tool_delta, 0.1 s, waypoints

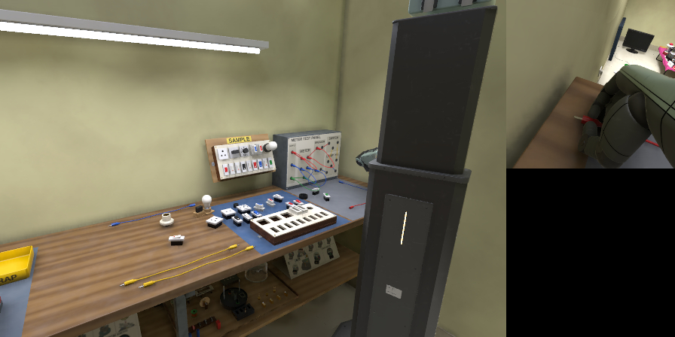R 785 553 1460, 36 91 20, 55 -3 -83, 0, tips 23 41 128, 25 66 130, 8 52 80, -13 49 71. Base. Camera 551, 0 26 96, 100 0 0

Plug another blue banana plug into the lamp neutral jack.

R493503478499500501501t500507498i501495497m500500497r500500498 B500500500
